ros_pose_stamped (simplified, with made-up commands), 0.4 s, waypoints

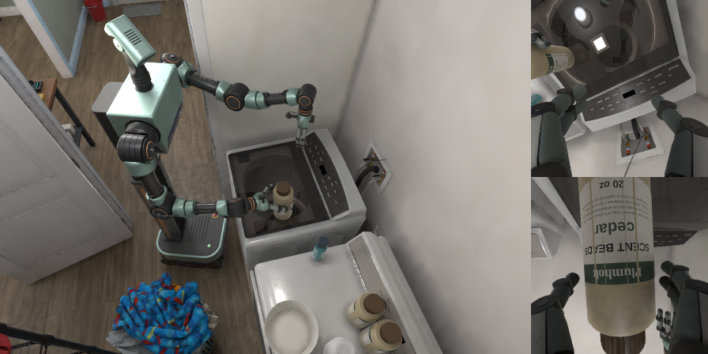R 607 -166 147, 83 48 -30, -50 87 0, 115, tips 0 -66 145, 12 65 147, -12 66 147. L 683 75 302, 5 -1 -100, 21 98 0, 91, tips 0 55 146, 12 -54 147, -12 -54 147. Camera 575 -887 1320, -4 58 -82, 100 8 1
right_pose: {position: {x: 0.6069, y: -0.1660, z: 0.1472}, orientation: {x: -0.211, y: 0.779, z: 0.151, w: 0.571}}
right_gripper: {position: 0.1148}
right_thumb: {thumb_x: 0.0000, thumb_y: -0.0665, thumb_z: 0.1455}
right_index: {index_x: 0.0115, index_y: 0.0654, index_z: 0.1469}
right_middle: {middle_x: -0.0115, middle_y: 0.0655, middle_z: 0.1466}
left_pose: {position: {x: 0.6829, y: 0.0752, z: 0.3018}, orientation: {x: 0.105, y: 0.994, z: -0.004, w: 0.024}}
left_gripper: {position: 0.0912}
left_thumb: {thumb_x: 0.0000, thumb_y: 0.0547, thumb_z: 0.1460}
left_index: {index_x: 0.0115, index_y: -0.0536, index_z: 0.1467}
left_middle: {middle_x: -0.0115, middle_y: -0.0536, middle_z: 0.1467}

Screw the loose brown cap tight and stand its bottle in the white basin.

right_pose: {position: {x: 0.6085, y: -0.1641, z: 0.1467}, orientation: {x: -0.211, y: 0.779, z: 0.151, w: 0.570}}
right_gripper: {position: 0.1064}
right_thumb: {thumb_x: 0.0000, thumb_y: -0.0615, thumb_z: 0.1455}
right_index: {index_x: 0.0115, index_y: 0.0614, index_z: 0.1469}
right_middle: {middle_x: -0.0115, middle_y: 0.0605, middle_z: 0.1466}
left_pose: {position: {x: 0.6831, y: 0.0749, z: 0.3016}, orientation: {x: -0.044, y: 0.999, z: -0.010, w: 0.023}}
left_gripper: {position: 0.0915}
left_thumb: {thumb_x: 0.0000, thumb_y: 0.0549, thumb_z: 0.1461}
left_index: {index_x: 0.0115, index_y: -0.0543, index_z: 0.1469}
left_middle: {middle_x: -0.0115, middle_y: -0.0543, middle_z: 0.1469}
